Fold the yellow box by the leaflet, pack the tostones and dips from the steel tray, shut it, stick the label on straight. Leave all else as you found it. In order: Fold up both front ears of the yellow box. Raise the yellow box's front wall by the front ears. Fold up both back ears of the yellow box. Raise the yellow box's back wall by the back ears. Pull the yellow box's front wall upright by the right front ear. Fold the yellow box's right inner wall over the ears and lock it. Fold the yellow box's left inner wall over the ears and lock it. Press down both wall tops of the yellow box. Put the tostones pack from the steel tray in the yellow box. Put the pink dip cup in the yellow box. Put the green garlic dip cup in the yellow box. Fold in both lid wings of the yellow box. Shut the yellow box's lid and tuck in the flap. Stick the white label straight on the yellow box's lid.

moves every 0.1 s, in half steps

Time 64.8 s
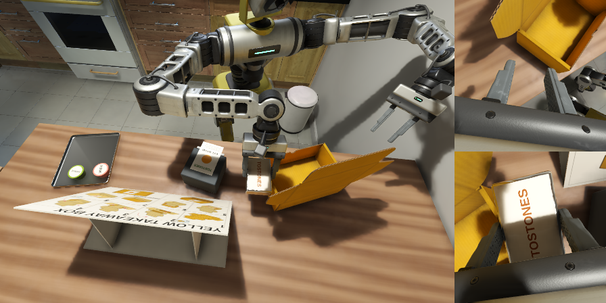C558 R530638315499592461400500502072e457591348 L613618337456581460433500575040e653585428

R623502507499454499500
R621506513499456499500
R595530513499466499500
R564560508500476500500
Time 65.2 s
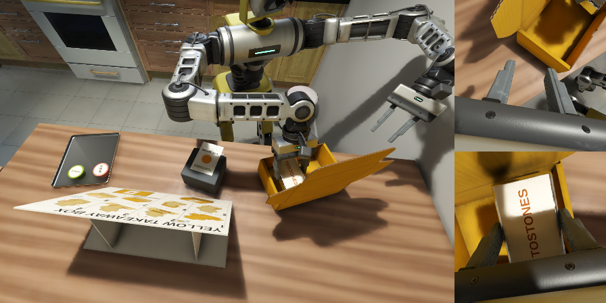C558 R553643317510592462403500474072e475593344 L613618337456581460433500575040e653585428

R531588502500488500500
R508600500
R499580501
R497548500
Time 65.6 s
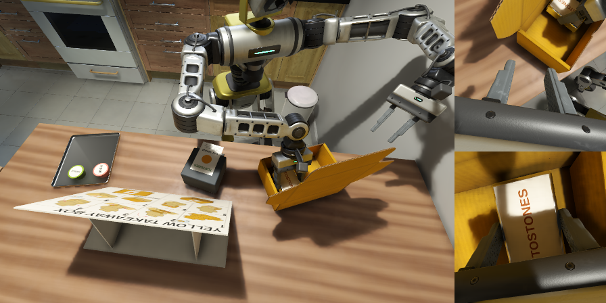C558 R556661317511592463404500471072e478603344 L613618337456581460433500575040e653585428

R500520500
hold
R500498500
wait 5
R500500500500500500511
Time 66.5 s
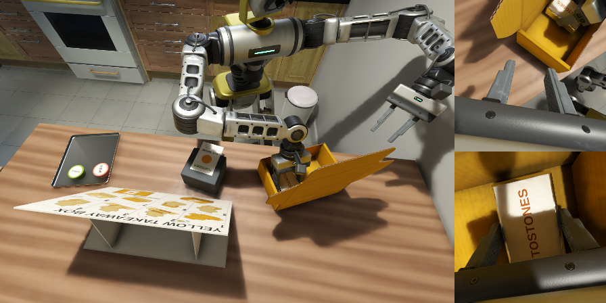C558 R555663317511592463404500471072e478604344 L613618337456581460433500575040e653585428

hold
hold
hold
R500472500
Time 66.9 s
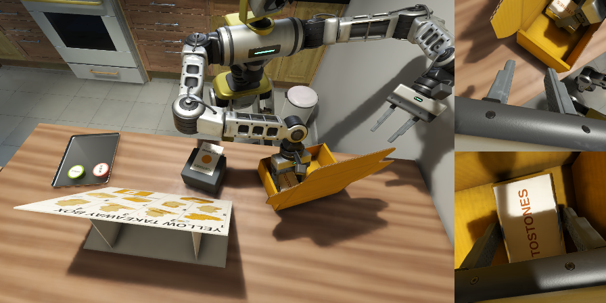C558 R555662317511592463404500471083e478604344 L613618337456581460433500575040e653585428

R500422500
R490394499500498500500
R477398498500494500500
R447426491500486500500
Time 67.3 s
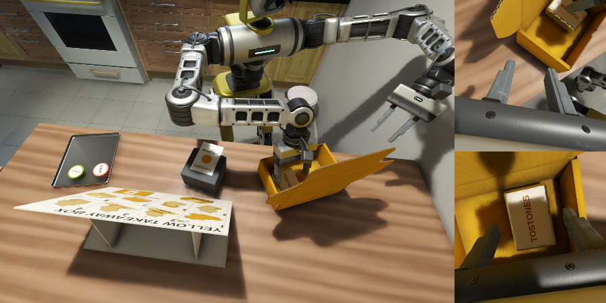C558 R553644317512592463405500470083e475596344 L613618337456581460433500575040e653585428

R412462485500476500500
R386488483500472500500
R379498487501470501500
R381498491501470501500
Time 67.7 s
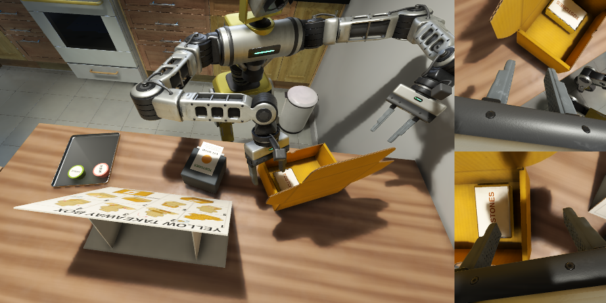C558 R531638314519592466413500452083e451596349 L613618337456581460433500575040e653585428

R381500497501472501500
R380504501501476501497e397510565
R380506507500478500500
R379506511500478500497
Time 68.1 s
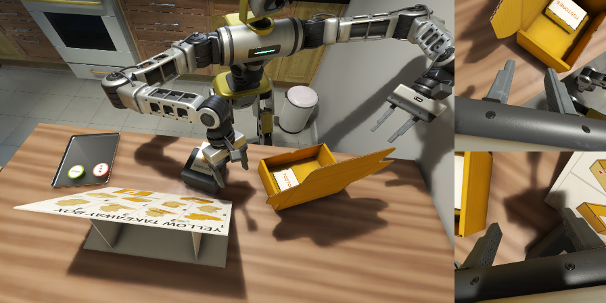C558 R506639314525592470423500436080e428599363 L613618337456581460433500575040e653585428

R379510514501480501500
R380510515501480501500
R380510515501480501500
R379510517501480501497
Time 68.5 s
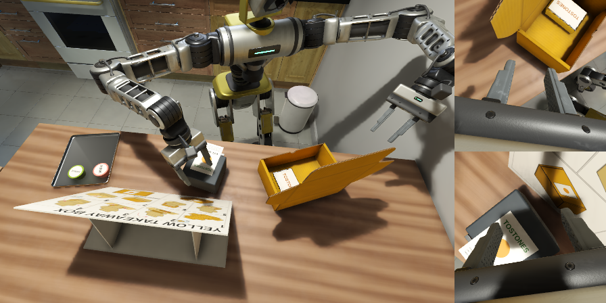C558 R479641318529592475434500425078e413603381 L613618337456581460433500575040e653585428

R379510517500480500500
R379512517499478501500
R379510517500478503500
R379510517501480501497
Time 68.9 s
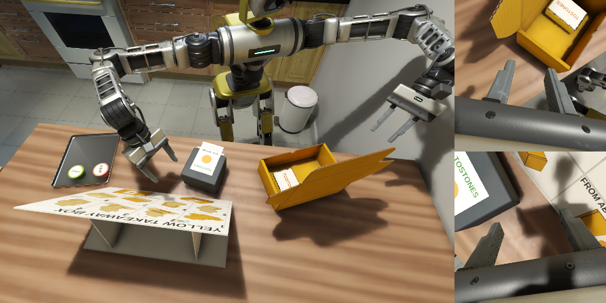C558 R453643321532592479446500416075e406604398 L613618337456581460433500575040e653585428

R379510517500480500500
R379510517500478500500e492506531
R379510517500478503500e496506518
R380512515500480503497e497504509
